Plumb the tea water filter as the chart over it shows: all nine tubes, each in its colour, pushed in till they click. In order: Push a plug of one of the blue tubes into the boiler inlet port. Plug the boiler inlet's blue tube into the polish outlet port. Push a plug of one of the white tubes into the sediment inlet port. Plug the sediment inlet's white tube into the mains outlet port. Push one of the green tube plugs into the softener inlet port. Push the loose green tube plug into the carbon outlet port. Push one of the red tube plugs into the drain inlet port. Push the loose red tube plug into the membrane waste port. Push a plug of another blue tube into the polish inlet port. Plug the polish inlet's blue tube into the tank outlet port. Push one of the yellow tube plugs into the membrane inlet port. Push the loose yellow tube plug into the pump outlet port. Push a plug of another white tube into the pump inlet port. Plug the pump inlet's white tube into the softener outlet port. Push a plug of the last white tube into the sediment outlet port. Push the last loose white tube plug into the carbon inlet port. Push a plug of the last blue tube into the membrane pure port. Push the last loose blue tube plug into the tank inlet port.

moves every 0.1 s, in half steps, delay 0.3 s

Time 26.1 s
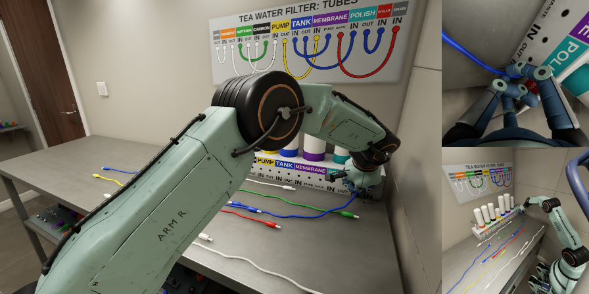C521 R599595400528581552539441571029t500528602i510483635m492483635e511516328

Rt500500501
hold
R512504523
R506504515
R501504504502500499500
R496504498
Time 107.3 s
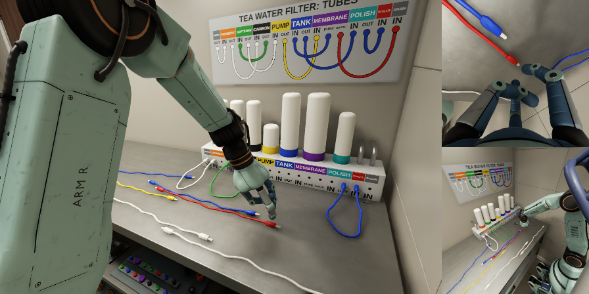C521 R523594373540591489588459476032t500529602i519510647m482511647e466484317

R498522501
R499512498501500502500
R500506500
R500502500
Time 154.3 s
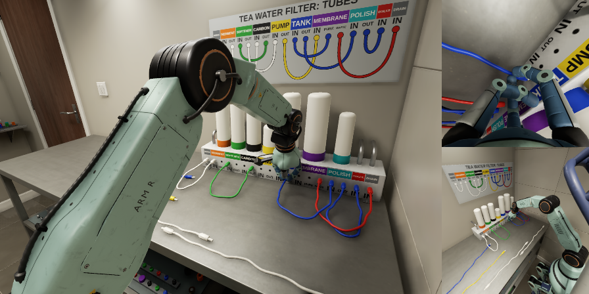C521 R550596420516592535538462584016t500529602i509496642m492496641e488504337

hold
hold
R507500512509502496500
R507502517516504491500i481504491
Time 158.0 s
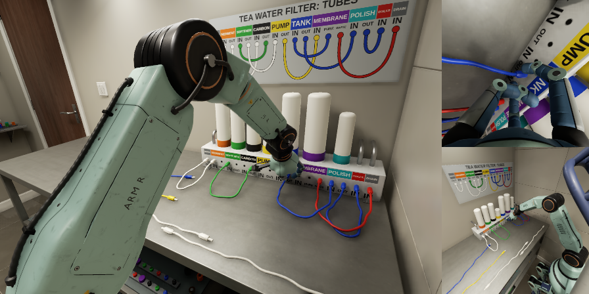C521 R551595421527581552538441572034t500529602i521509645m478509645e485499333

hold
R476480498500504500500
R449462495498510501500
R428464493497518502500
R420478492497526502500
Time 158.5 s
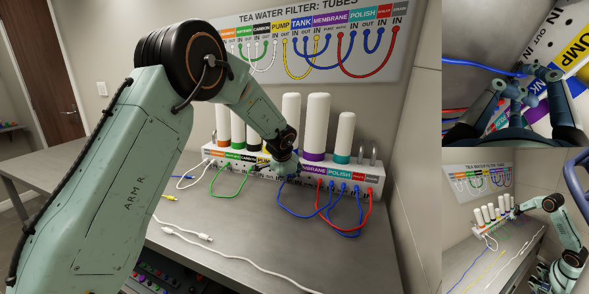C521 R551596421527581552538441572032t500529602i519510646m481510647e485499333

R415488493495530504500
R410494492495534504500
R407498492495538504500
R400498492496542505500
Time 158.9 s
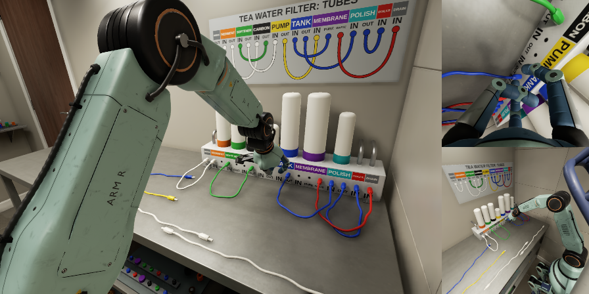C521 R537589420533582546547443567032t500529602i519510646m482510647e475492329

R387498491495546506500
R381498491495548506500
R380498492496550508500
R378500490497552510500
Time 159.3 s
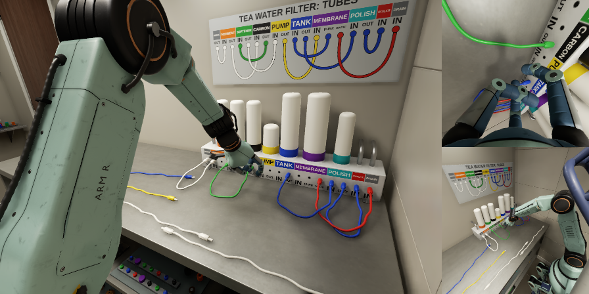C521 R516588417542585533566447553032t500529602i519510646m482510647e466488327

R378502490497552510500
R378502490497552510500
R378500490499550508500
R384504491500546510500
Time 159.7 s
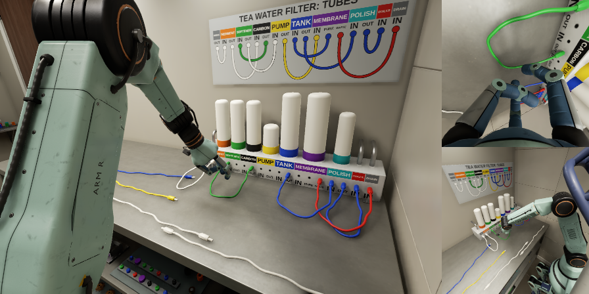C521 R490587414547587515583451527032t500529602i519510646m482510647e458489330

R387510491500542510500
R404518491500534507500
R425526493499520506500
R454522494500508503500
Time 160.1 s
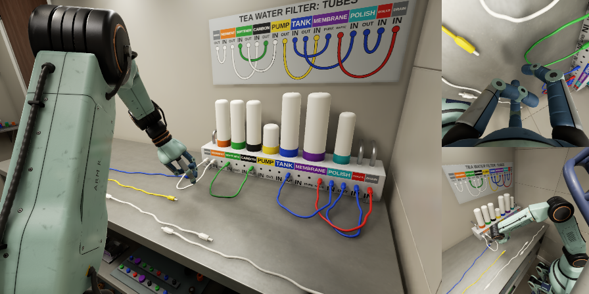C521 R464587412544590498590456495032t500529602i519510646m482510647e451492337

R482510499
R494502499
R500500500
hold
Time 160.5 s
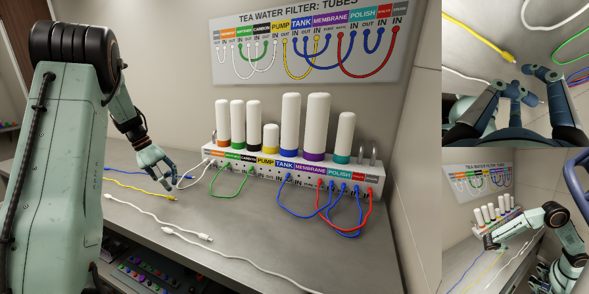C521 R448592410541591491589458480032t500529602i519510646m482510647e445495341

hold
hold
R497504502500502500500
R489518513500508500500
R479534523501514502500
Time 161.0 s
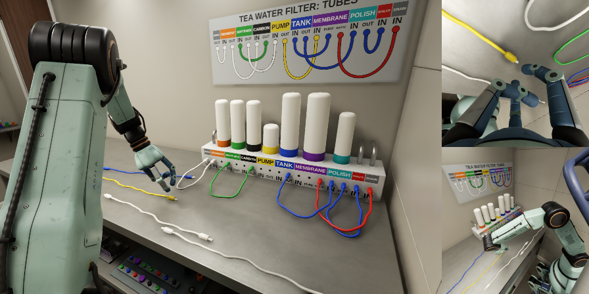C521 R447592410540591491589459480032t500529602i519510646m482510647e445495341

R481544521500512503500
R489544513500506500500
R496534505
R498524501
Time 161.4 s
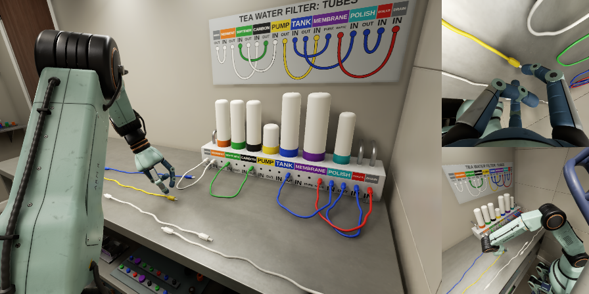C521 R445596412539591489588459475032t500529602i519510646m482510647e443498345

R500512500
R500504500
R500502500
hold
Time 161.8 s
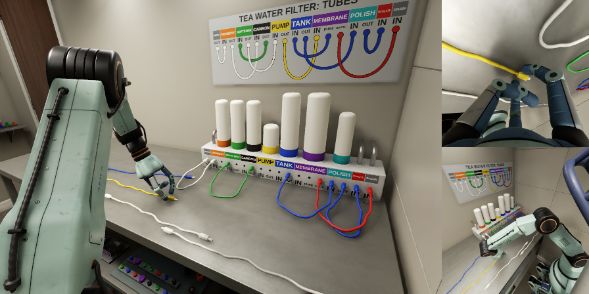C521 R443603414539591488587459473032t500529602i519510646m482510647e442503350

hold
hold
Ri491495500m508495500
R500500500500502500500i483491493m517490492
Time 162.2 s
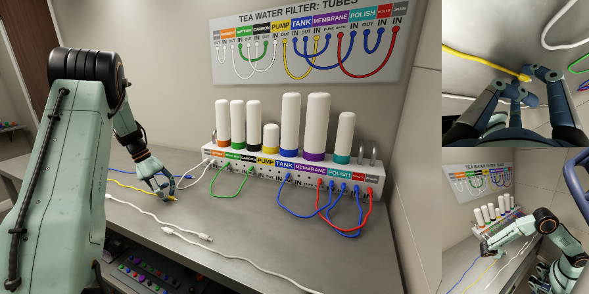C521 R443604414539591488587459473032t500529602i519510646m482510647e442503350

Ri482490492m518490492
Ri485492491m517491490
Ri481492487m520493487
Ri480494487
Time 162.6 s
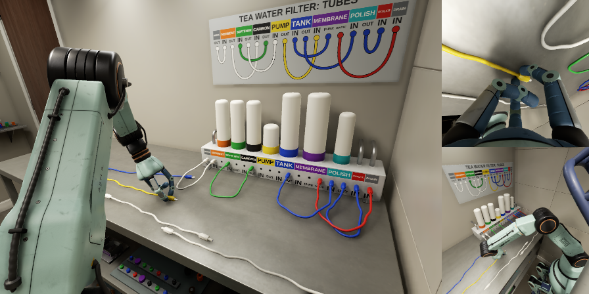C521 R443604414539591488587459472021t500529602i512506646m488506646e442503350

Ri480496488m519497488
Ri481498489m518498489
hold
hold
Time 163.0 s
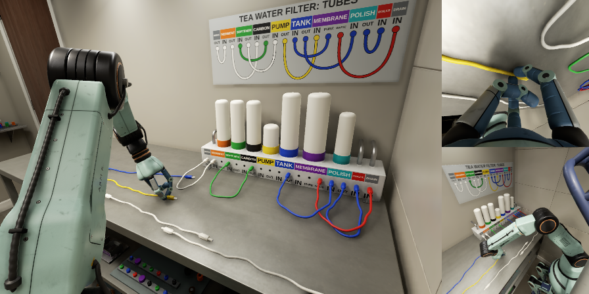C521 R443604414539591487587459472016t500529602i510499643m491499643e442503350

R500496500
R500490500
R509474498500498500500
R522460499500496500500
R545450497500490500500
R562450494500482500500
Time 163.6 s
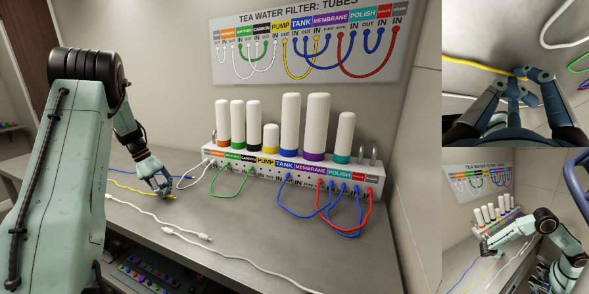C521 R443603414539591488587459472016t500529602i509499643m491499643e442502350

R582462490500474500500
R595476487500466500500
R601488485500460500500
R601496485500458500500
